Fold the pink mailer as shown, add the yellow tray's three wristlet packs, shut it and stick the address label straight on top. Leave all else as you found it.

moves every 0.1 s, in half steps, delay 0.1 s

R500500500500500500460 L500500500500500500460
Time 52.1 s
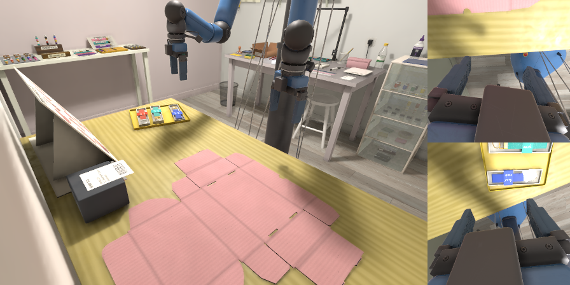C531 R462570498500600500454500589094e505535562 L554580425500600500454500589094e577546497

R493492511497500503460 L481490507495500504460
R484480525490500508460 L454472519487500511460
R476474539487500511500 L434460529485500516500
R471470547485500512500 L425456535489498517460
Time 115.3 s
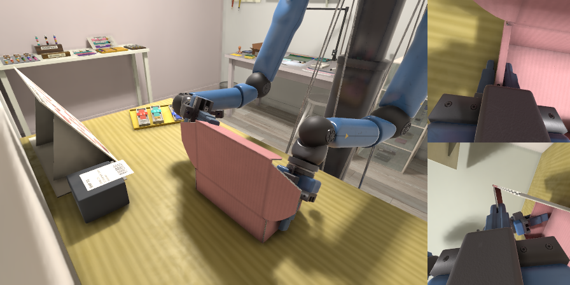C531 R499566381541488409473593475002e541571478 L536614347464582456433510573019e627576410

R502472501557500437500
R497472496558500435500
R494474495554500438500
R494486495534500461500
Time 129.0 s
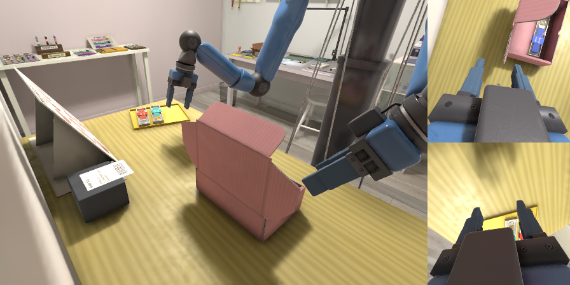C531 R462590466477597490413475458062e543574489 L538561324447579530564514575050e609551365

R429514594508512488500
R430516592508512484500
R434516589506512480500
R435520586505512478500
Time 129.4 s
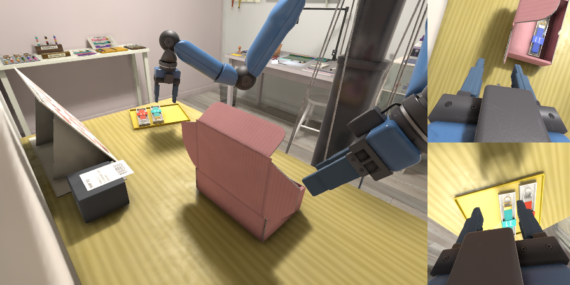C531 R447593487487599497407487466062e529569493 L538561324447579530564515575050e609551365

R440528582505510478500
R448540570503506486500
R458548555
R477532531
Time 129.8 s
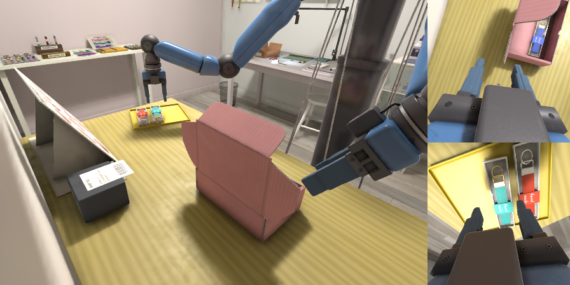C531 R436599502500600499404500471062e513559499 L538561324447579530564514575050e609551365

R494510508
hold
R501500498
R500502500
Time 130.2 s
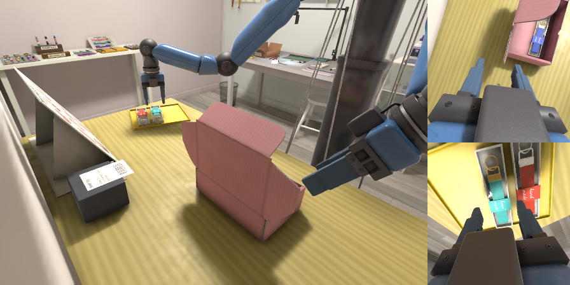C531 R433603506500600500404500471062e511557501 L538561324447579530564514575050e609551365

R503516499
R508532497
R508538497
R504536500
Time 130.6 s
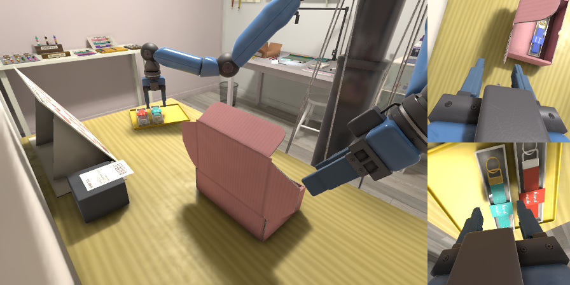C531 R434608506500600500404500471062e513558501 L538561324447579530564514575050e609551365

R502528501
R500522500
R500522500
R500522500
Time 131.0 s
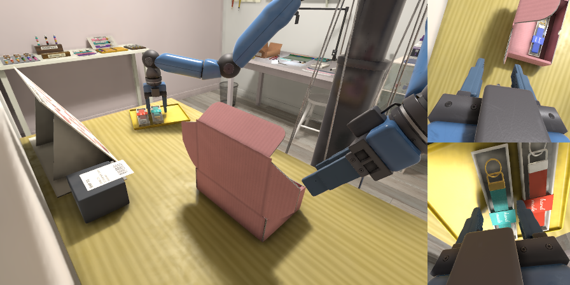C531 R434615506500600500404500471062e514559501 L538561324447579530564514575050e609551365

hold
R502502501
R502500501500500500481
R500500500
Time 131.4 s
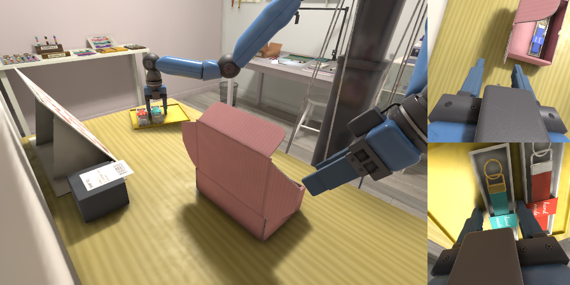C531 R434617506500600500404500471062e514559501 L538561324447579530564514575050e609551365

hold
hold
hold
hold
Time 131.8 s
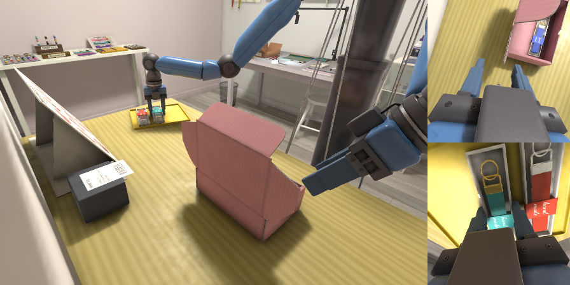C531 R434617506500600500404500471045e514559501 L538561324447579530564514575050e609551365

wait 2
R504462497
R507426490
R519416476
R531422462499498502500
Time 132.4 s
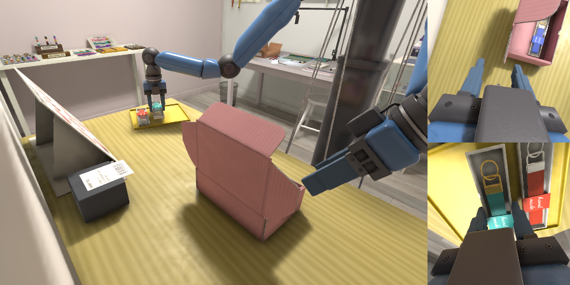C531 R435609505500600500404500471045e514559500 L538561324447579530564514575050e609551365

R543434443500496513500
R553448428499492524500
R561460417498490526500
R566470411495490522500
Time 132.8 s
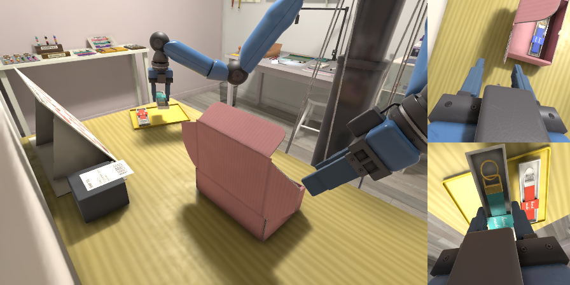C531 R443594493490599499406490468045e524566496 L538561324447579530564514575050e609551365

R569478405494488517500
R571484402493488514500
R572488400493488510500
R573490398493488505500
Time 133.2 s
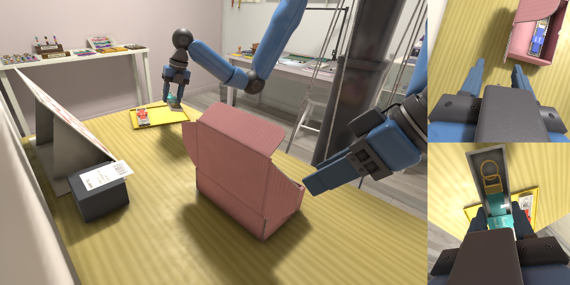C531 R457589475476597495411476462045e540573490 L538561324447579530564514575050e609551365

R574492396492488503500
R575496395491488500500
R575498395492488498500
R576498395493486496500
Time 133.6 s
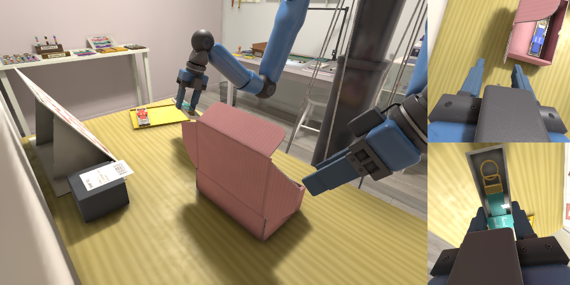C531 R475587450473595487416470455045e550576487 L538561324447579530564514575050e609551365

R576498395493486496500
R576500397493488496500
R573502398494488495500
R572502400495488493500
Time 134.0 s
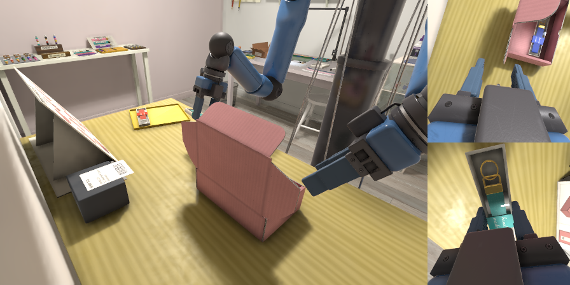C531 R491587427476595480420469449045e554576483 L538561324447579530564514575050e609551365

R571502402497488492500
R570504403502486492500
R568506407504488493500
R566508412504488493500
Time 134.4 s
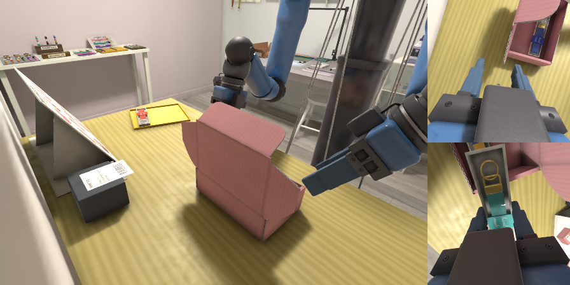C531 R507587406483596478424473441045e554574474 L538561324447579530564514575050e609551365

R563510418506490492500
R558512422509492491500
R551520427514496489500
R544526437516500490500
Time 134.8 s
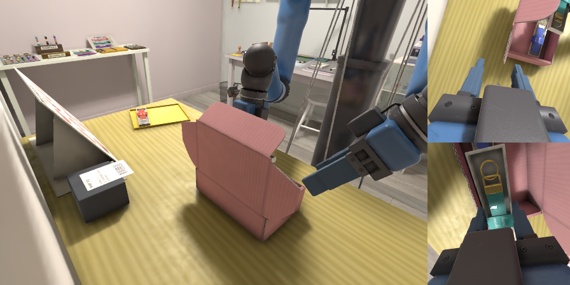C531 R521590387490598482427481435045e555570462 L538561324447579530564514575050e609551365

R526518464512500495500
hold
R500498500
R499498502498500499500
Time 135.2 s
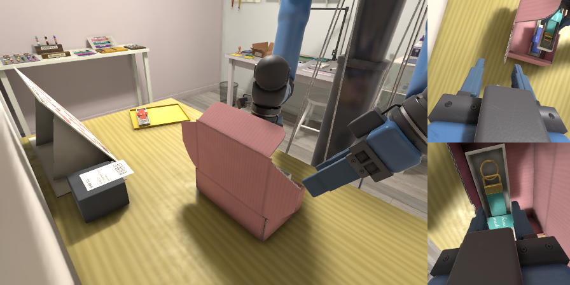C531 R526594378494599491426490433045e554566453 L538561324447579530564514575050e609551365

R499502502
R500522500
R500542500
R500560500
